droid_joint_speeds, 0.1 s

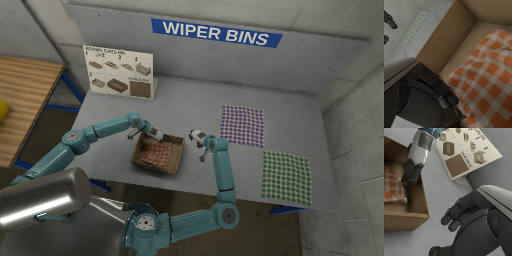R joints 63 69 -48 94 101 -61 -33, 528 -344 974, 7 8 -99, 65 75 11, 37, tips 15 21 124, 21 73 125, 4 73 125. L joints 81 -5 -83 49 97 -55 -56, 539 -128 866, 12 -4 -99, 14 99 -2, 5, tips 15 -37 124, 21 -57 125, 4 -57 126. Torso joints 280. Base. Camera 108 -361 1978, 44 5 -90, 20 -98 5

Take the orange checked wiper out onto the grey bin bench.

[-0.01, 0.00, 0.00, -0.01, 0.01, 0.00, -0.02, 0.61, 0.000, 0.000, 0.000, 0.000, 0.000, 0.000, 0.000, 0.000, 0.000, 0.04, -0.19, 0.01, -0.33, 0.05, -0.14, -0.08, 0.88, -0.003, -0.022, 0.001, 0.001, 0.012, 0.000, -0.003, 0.031, 0.001, 0.000, 0.000, 0.000, 0.00]
